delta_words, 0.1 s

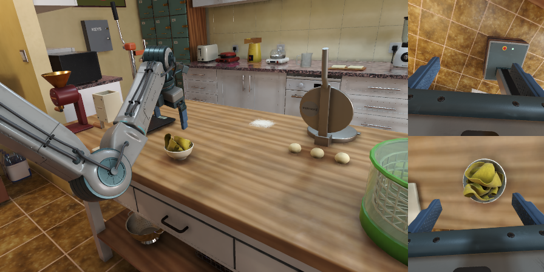R -128 273 816, 2 95 31, 79 18 -59, 110. L -903 91 966, 0 100 0, 92 0 -38, 110. Camera 427, -2 38 92, 100 6 0

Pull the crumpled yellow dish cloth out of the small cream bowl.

R down 2 near 1 tipnear 1 ccw 4 tipright 1 close 40 L right 0
